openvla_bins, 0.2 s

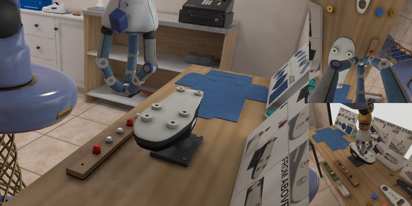R -48 -34 492, -10 92 38, -80 -30 51, 12, tips 0 -13 146, 12 7 147, -13 7 146. Base. Camera 356, 8 -92 -38

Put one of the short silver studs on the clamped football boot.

147 133 129 131 105 119 0 128 128 128 128 128 128 128 128 128 128 128 128
